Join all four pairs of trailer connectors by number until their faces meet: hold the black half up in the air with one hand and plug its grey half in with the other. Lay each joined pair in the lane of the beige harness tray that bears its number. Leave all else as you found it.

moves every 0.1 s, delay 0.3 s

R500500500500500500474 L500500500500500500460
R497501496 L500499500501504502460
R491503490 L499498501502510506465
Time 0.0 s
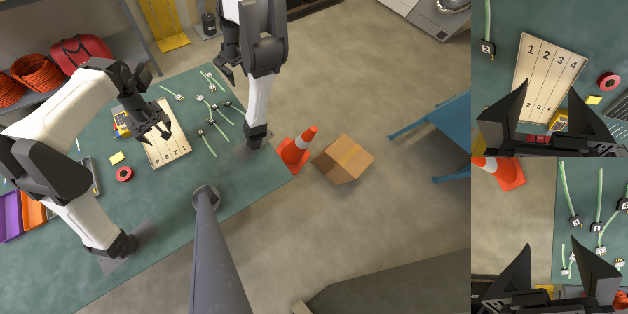C569 R506633386500600498425499434075 L434633315500600498425499434075

R481507479501500501500 L498495503505521513500
R468510469502501502500 L499492505508532520500
R459513460502501502500 L499491506509541526500
R454514455502501502500 L498489507510545529500
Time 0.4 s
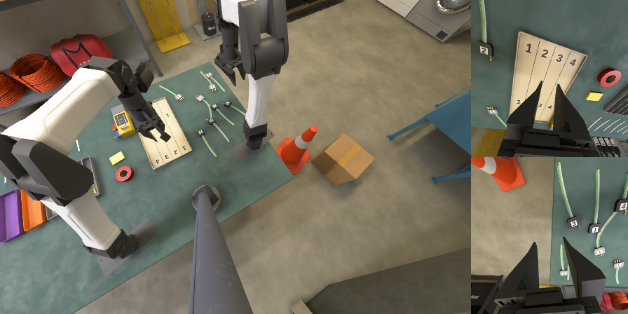C569 R504634384500600497425498434049 L433633315495600500420496440027

R454515452502501502500 L498486508511547529500
R455515452502501502500 L498484507511548529500
R461516457502501502500 L499484507511548529500
R469517465 L500485508511547529500
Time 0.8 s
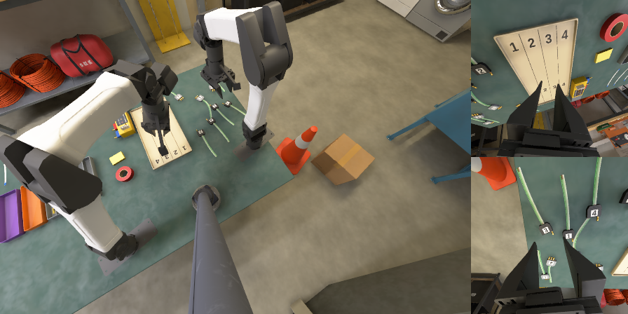C569 R489639369498600500425498434049 L433630318468592521405470486027

R480517475501501501500 L501486508511545529500
R489515485 L502487507511544528500
R496511493 L502488505510542527500
L503488505510542526500
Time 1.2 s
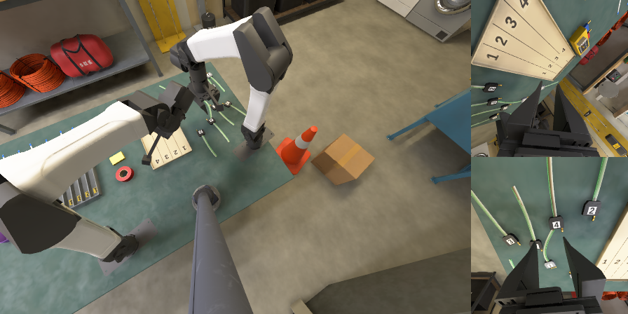C569 R475645354495600502424498435049 L433625321461573556430437533027

R500503500 L503488504510540525500
L504489504510539524500
L505491503508534521500
L503494502507526516500
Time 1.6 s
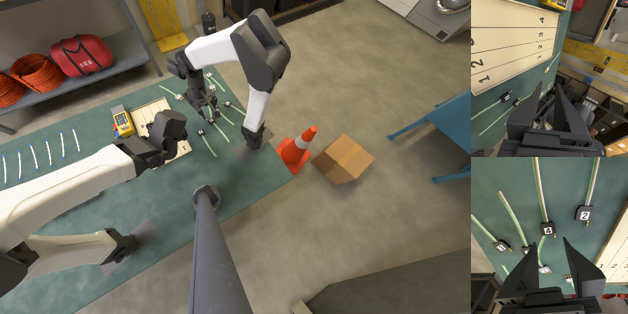C569 R473648352494600502424497435049 L434621323478553582480415549027

L502496501504516510500
L501498500
hold
hold
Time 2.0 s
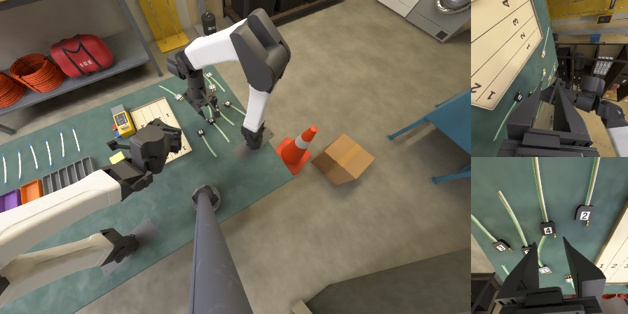C569 R473648352494600502424497435049 L435618325500542591518411542027

R501506500
R502511501
R502517500499501499500
R502521500
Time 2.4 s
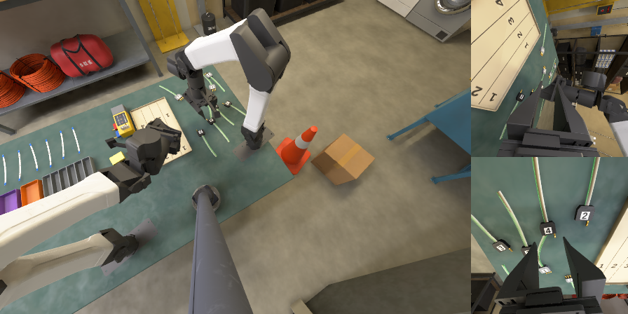C569 R473648352494600502424497435049 L436618325504541591524411539027

R503521501
R503519501
R502514500
R501509500
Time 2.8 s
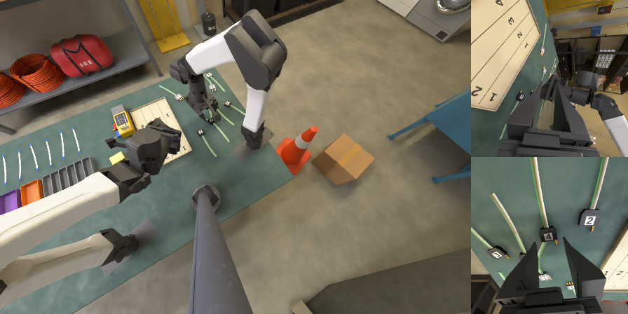C569 R474654352495600501423497436049 L436618325504541591524411539027

hold
R501505500500500500460
R501505500500500500460
R501506500500500500461
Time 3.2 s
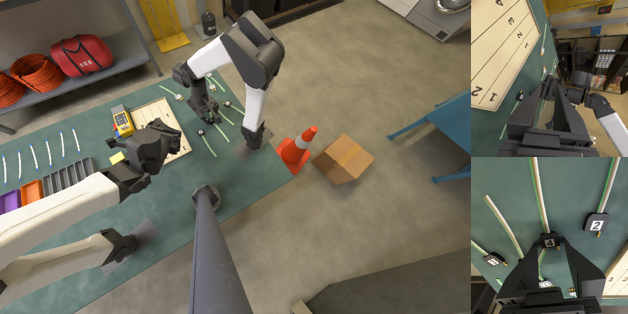C569 R474657352495600501423497436049 L436618325504541591524411539027

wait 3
R501498500 L505499505501505497500
R501489500 L511499513502509494500
R499474499499500500500 L521502525503513491500
R492459502499498503500 L528506535503515491500
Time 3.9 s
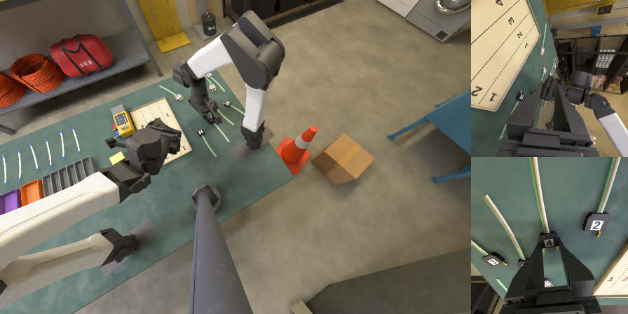C569 R474657352494600502423497436031 L436618325504541591524411539027

R480452506495494508500 L530510540502512493500
R468452508491489512500 L527512539501508496500
R457458511486485516500 L520510531
R451465512484482518500 L513508522
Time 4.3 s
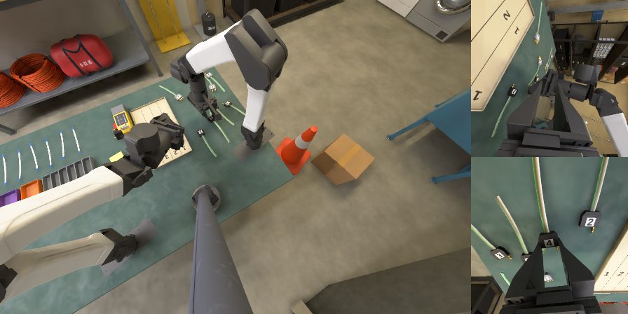C569 R474650352495600500424496436031 L442619332521537590521408533027

R457475511486484515500 L506505512
R469483508490489511500
R483490504494494506500 L499501503
hold
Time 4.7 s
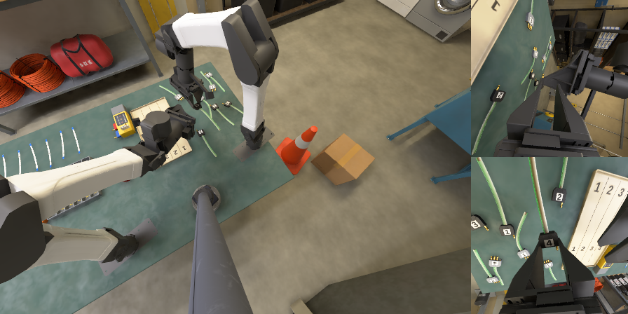C569 R459634355478596482439472426031 L451623344529536589519407531027

hold
hold
L501502506501500499500
L502505511501499498500
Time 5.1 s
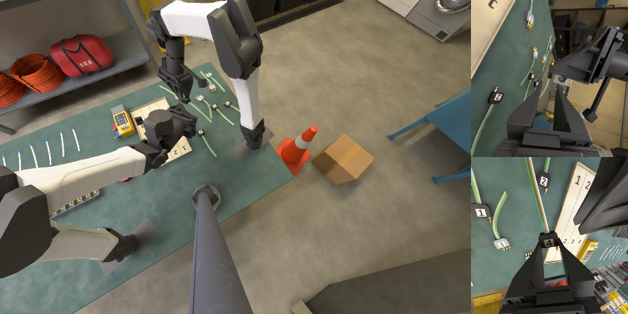C569 R451629357471591471450459423031 L451623345529536589519407531027

L504508517501498498500
L506508520501498498500
L506507522501499498500
L504506520
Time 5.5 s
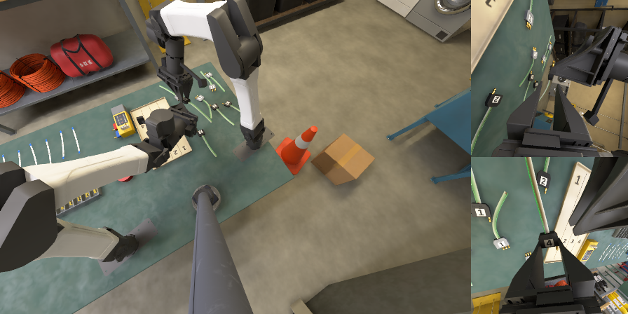C569 R451629357471591471450460423031 L451625347528535589518407531027

L503505515
L503504511
hold
hold
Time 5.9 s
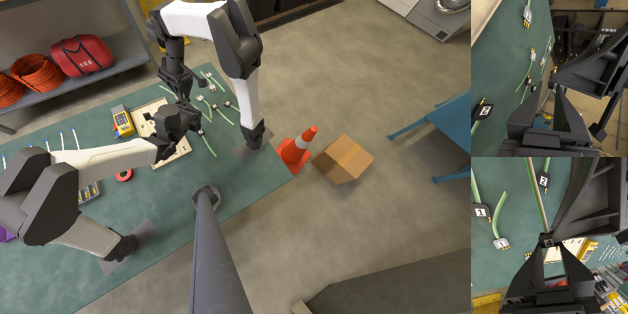C569 R451629357471591471450460423031 L453627355528534590516406530027

hold
L500500502500500499473
hold
hold
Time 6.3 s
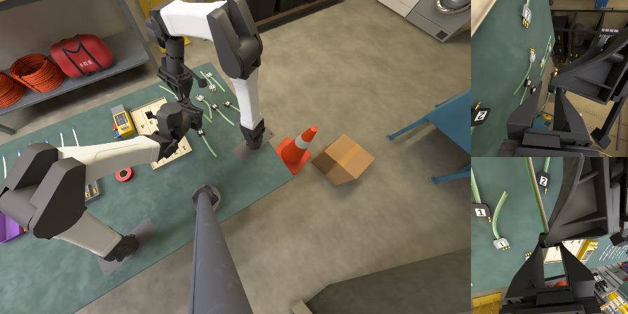C569 R451629357471591471450460423031 L454628356528534590516406530027

hold
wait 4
R500500500499500500518
R499499501
hold
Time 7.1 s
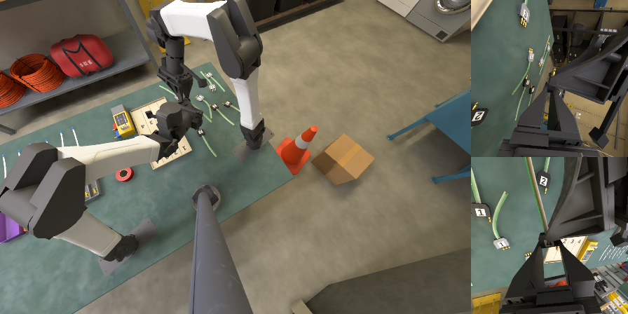C569 R451629357471591471450459423031 L454627356528533590516406529008

hold
R498497503
R495493507500500500500
R494491516501502499500 L499503500
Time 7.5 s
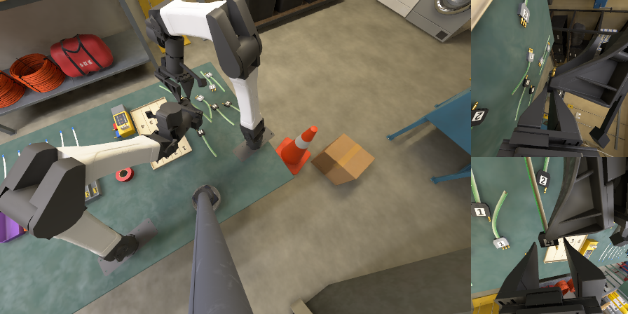C569 R450629357471591471450459423049 L454627356528533590516406529008

R497493526503507498500
R506501537506513496500 L498504493499503500500
R518511545509521493500 L497503481498508500500
R528519550511526491500 L494501463498514500500
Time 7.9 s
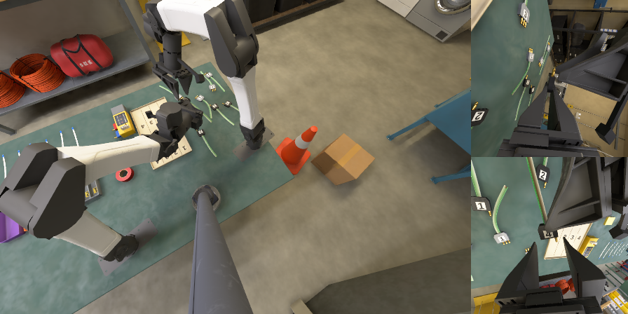C569 R449626361471591472449460424049 L454627356528533590515406529008

R535524553513529490500 L492495446499521500500
R539526552514530491500 L490492436500526499500
R538526551514530491500 L491492434499528499500
R534527545512527492500 L493496441499525500500
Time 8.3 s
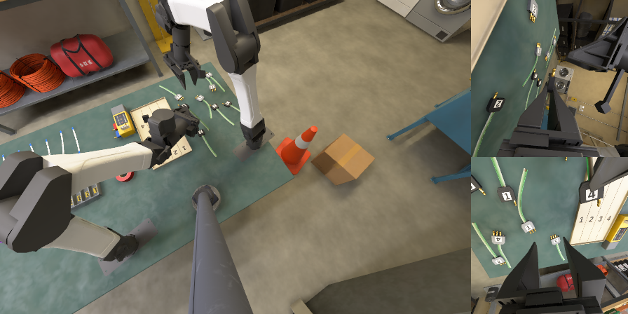C569 R455631378474596491427474437049 L453629347539536585519407530008

R528526537510521494500 L495500454498518500500
R520524525507515496500 L497502470498511500500
R512522514503508497500 L498501485
R506516506
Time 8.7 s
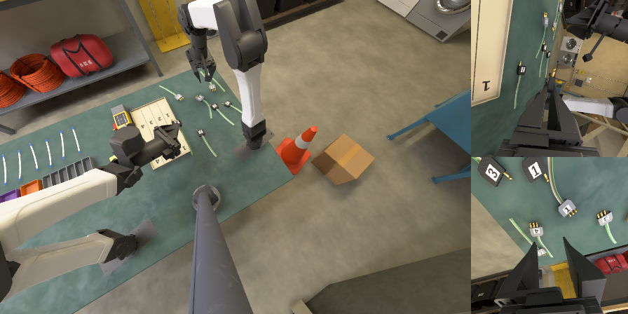C569 R469641396486598515407492465049 L450626325565535568527407523008

L499499499501501500500
R502504500
R502502500500501500500
hold
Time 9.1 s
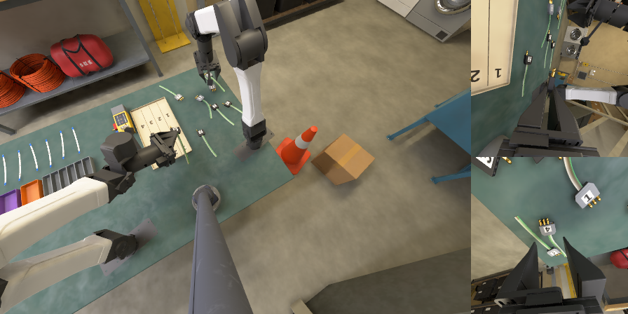C569 R472647401490597520404496473049 L449627320569537562529407523008

hold
hold
R501505501
R501510501
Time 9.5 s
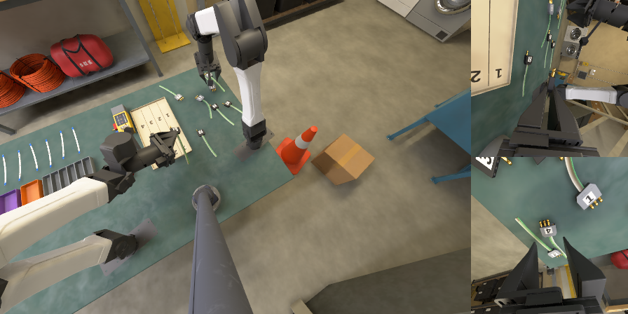C569 R473648401491597520404496474049 L449627320569537562529407522008

R501516500501500499500
R501520500500499499500
R502522501
R501520500
R501515499
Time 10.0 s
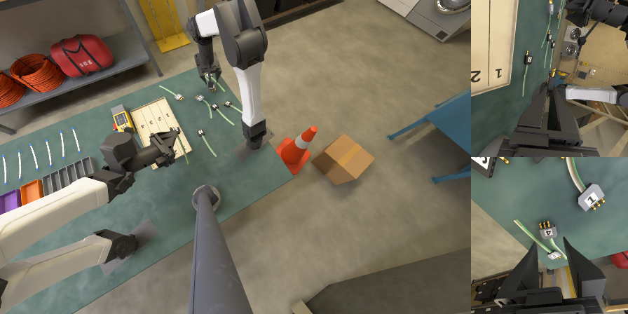C569 R472651401490597521404496473049 L449627320569537562529407523008

R500510499
R500506500
R501506501500500500460
R500506500500499500460
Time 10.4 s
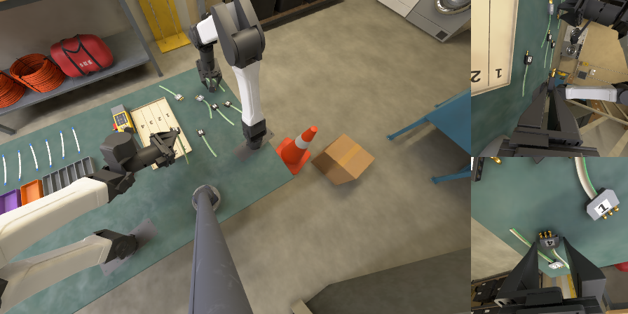C569 R473657401491597521404497473049 L449627320569537562529407523008

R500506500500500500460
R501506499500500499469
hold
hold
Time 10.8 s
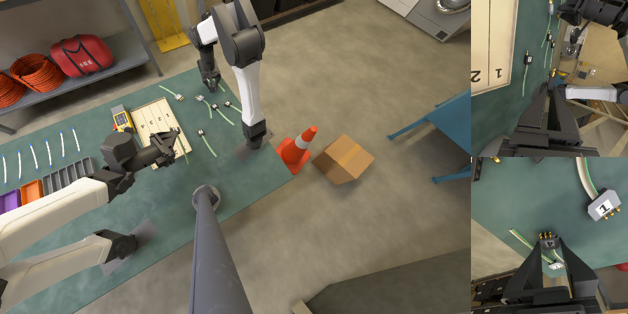C569 R473657402490597521404496473032 L449627320569537562529407523008

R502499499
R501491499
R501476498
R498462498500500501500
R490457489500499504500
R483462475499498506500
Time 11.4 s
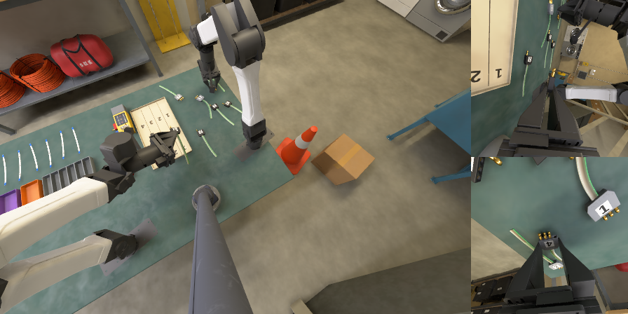C569 R473657401491598520404497473031 L449627320569537562529407523008

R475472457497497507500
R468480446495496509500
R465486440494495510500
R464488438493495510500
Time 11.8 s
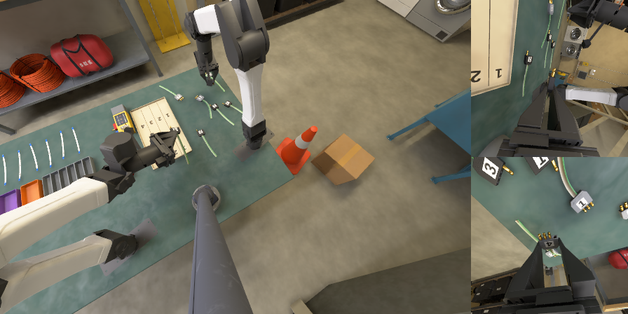C569 R470644396488598519404493472032 L449627320569537562529407523008

R464487438493496510500
R464486437493496510500
R466486438494496511500
R467487439494496511500
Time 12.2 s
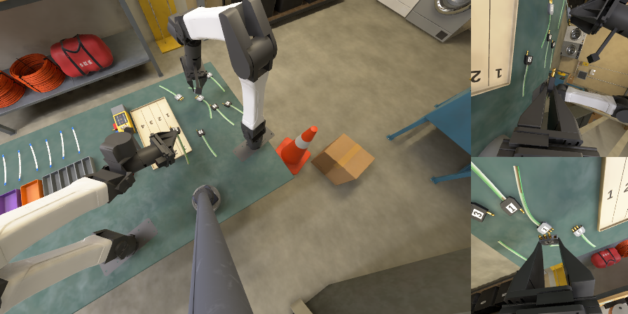C569 R459638378477597512407482467031 L449627320569537562529407523008

R473488443495496509500
R481490448495497507500
R492493457
R501495466498499503500
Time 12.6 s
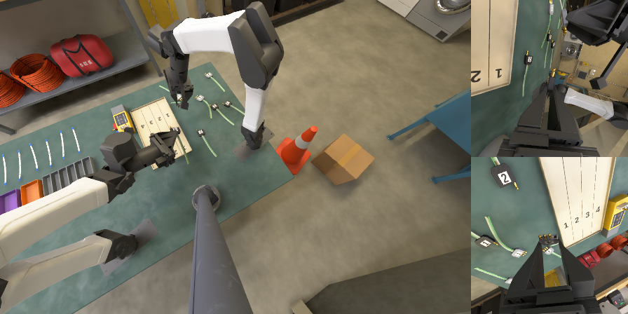C569 R446633355464593502413467464031 L449627320569537562529407523008

R505497477
R505498485500500501500
hold
hold
